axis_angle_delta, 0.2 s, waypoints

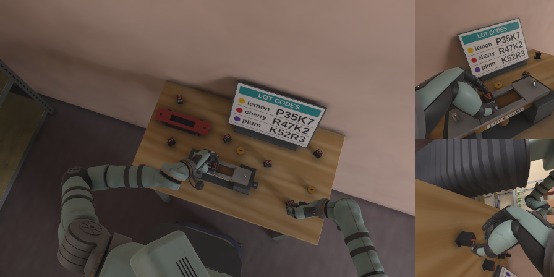R 350 -275 910, 35 31 -88, -58 81 6, 20, tips 12 17 104, 13 63 105, 5 36 63. L 387 24 964, 5 -55 -84, -100 -1 -5, 15, tips 13 -20 104, 13 -59 105, 5 -36 57. Base. Camera 101 -62 2256, 27 10 -96, 32 -95 -1

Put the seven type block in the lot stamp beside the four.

right gripper: 2.0; thumb: 0.0 0.0 0.0; middle: 0.0 0.0 0.0
left position: 0.3 1.0 1.6; rotation: 0.82 -0.03 -0.57 2.7; gripper: 2.0; thumb: 0.0 0.4 0.1; index: 0.0 -0.3 0.0; middle: 0.0 0.0 0.4
base: 0.0 0.0 0.0
